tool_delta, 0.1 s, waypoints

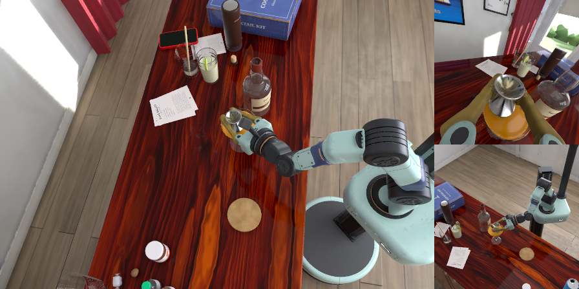R -50 757 432, -62 28 73, 76 0 65, 16. Camera 923, -10 90 42, 99 11 0

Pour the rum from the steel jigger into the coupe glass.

R500500500500500500499
